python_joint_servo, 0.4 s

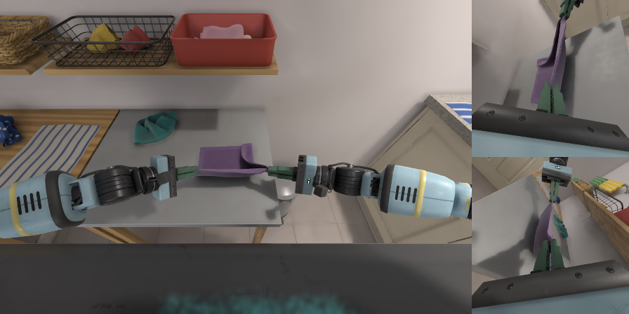R joints 77 56 -100 103 15 24 151, 445 -113 106, 27 94 -19, 34 9 94, 4. L joints 63 61 -78 124 32 -23 -27, 441 126 115, 53 -69 -49, -68 0 -73, 3. Torso joints 484. Base. Head 0 52. Camera 131 0 580, 61 0 -79, 0 -100 0
right.servo_j([1.341, 0.977, -1.746, 1.800, 0.254, 0.426, 2.632])
right.gripper.move(0.004)
left.servo_j([1.101, 1.059, -1.363, 2.165, 0.563, -0.396, -0.463])
left.gripper.move(0.003)
torso.move(0.484)
base.move(0.000, 0.000, 0.000)
head.move(0.000, 0.908)

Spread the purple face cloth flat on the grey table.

right.servo_j([1.254, 1.006, -1.724, 1.864, 0.268, 0.358, 2.560])
right.gripper.move(0.000)
left.servo_j([0.886, 1.062, -1.257, 2.204, 0.320, -0.398, -0.378])
left.gripper.move(0.000)
